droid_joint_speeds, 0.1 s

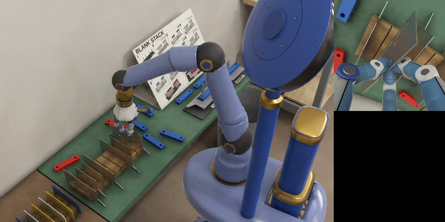R joints 3 15 17 109 -5 57 -65, 460 83 146, -1 0 -100, 16 99 0, 0, tips 0 -8 146, 4 3 146, -5 3 146. Torso joints 516. Base. Camera -226 1026 1379, 34 -63 -70, -88 -47 -1

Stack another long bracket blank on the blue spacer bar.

[-0.04, 0.12, -0.01, 0.08, -0.05, -0.19, 0.07, 0.74, 0.000, 0.000, 0.000, 0.000, 0.000, 0.000, 0.000, 0.000, 0.000, 0.000, 0.000, 0.000, 0.00]
